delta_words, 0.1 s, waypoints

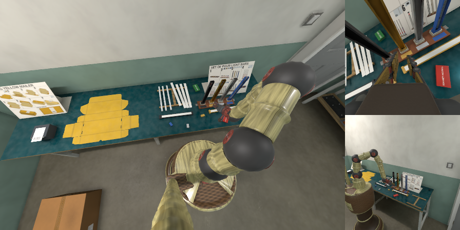R 382 860 506, -2 71 70, 94 26 -23, 26. Base. Head -9 64. Camera 1724, 0 90 43, 100 0 0

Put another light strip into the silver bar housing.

R left 110 down 12 away 9 tipnear 20 ccw 5 tipright 5 B500501500 E503500
